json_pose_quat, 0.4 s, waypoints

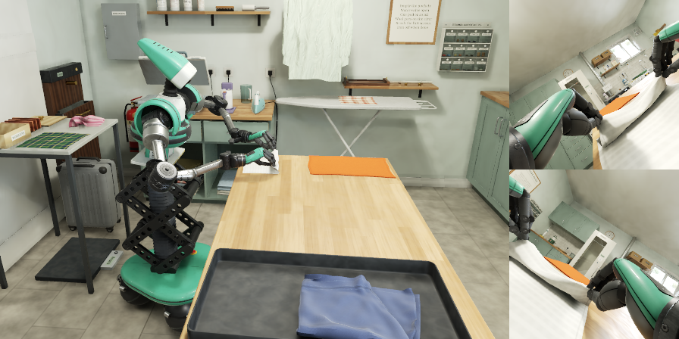R 546 -107 193, 76 26 -60, 56 21 80, 0, tips 15 41 123, 21 52 126, 4 49 125, -12 47 122, -28 49 110. L 535 99 199, 76 -28 -59, -56 21 -81, 0, tips 17 -46 124, 23 -51 126, 7 -47 126, -13 -47 122, -28 -49 109. Base. Camera 661 -1931 879, -10 93 -37, 99 11 0
{"right": {"position": [0.546, -0.107, 0.193], "rotation": [0.262, 0.513, 0.732, 0.364], "gripper": 0.000, "thumb": [0.015, 0.041, 0.123], "index": [0.021, 0.052, 0.126], "middle": [0.004, 0.049, 0.125], "ring": [-0.012, 0.047, 0.122], "little": [-0.028, 0.049, 0.110]}, "left": {"position": [0.535, 0.099, 0.199], "rotation": [0.259, -0.509, 0.733, -0.369], "gripper": 0.000, "thumb": [0.017, -0.046, 0.124], "index": [0.023, -0.051, 0.126], "middle": [0.007, -0.047, 0.126], "ring": [-0.013, -0.047, 0.122], "little": [-0.028, -0.049, 0.109]}, "base": [0.000, 0.000, 0.000]}

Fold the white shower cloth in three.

{"right": {"position": [0.576, -0.107, 0.206], "rotation": [0.241, 0.523, 0.747, 0.331], "thumb": [0.019, 0.068, 0.109], "index": [0.019, 0.033, 0.117], "middle": [0.005, 0.042, 0.120], "little": [-0.028, 0.050, 0.110]}, "left": {"position": [0.567, 0.100, 0.216], "rotation": [0.238, -0.519, 0.748, -0.339], "thumb": [0.019, -0.076, 0.108], "index": [0.018, -0.030, 0.117], "middle": [0.005, -0.037, 0.120]}}
